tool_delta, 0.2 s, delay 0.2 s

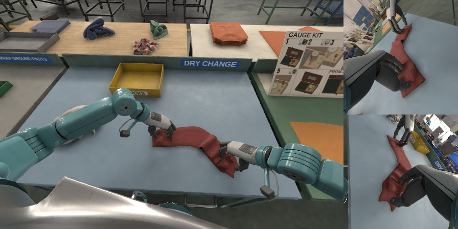R 215 520 178, 0 100 0, -62 1 78, 50, tips 15 14 125, 21 79 125, 4 80 125. L -41 519 287, 0 100 0, -100 0 -7, 40, tips 15 -19 125, 21 -74 125, 4 -74 126. Base. Head 15 53. Camera 1395, 0 80 60, 100 0 0

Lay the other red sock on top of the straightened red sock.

R475488471496499500499t500500500i500500500m500500500 L507480468500500493499t500500500i500500500m500500500 B500500500 E499500
